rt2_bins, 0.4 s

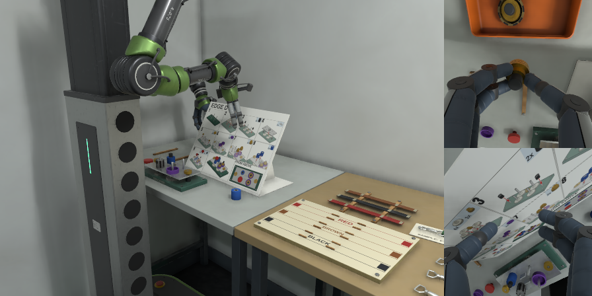R 320 -172 228, 29 -1 -96, -63 -76 -18, 51, tips 0 -35 145, 12 33 146, -12 33 147. L 475 169 125, 2 9 -100, -14 -99 -9, 12, tips 0 15 145, 12 -15 146, -12 -13 146. Base. Camera -686 -1026 500, 71 65 -28, 68 -74 -1

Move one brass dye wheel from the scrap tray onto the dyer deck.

0 128 128 128 128 128 128 152 128 128 128 128 128 128 128 128 128 47 110 139 127 128 92 255 128 128 128 128 128 128 128 128 128 128 128 128
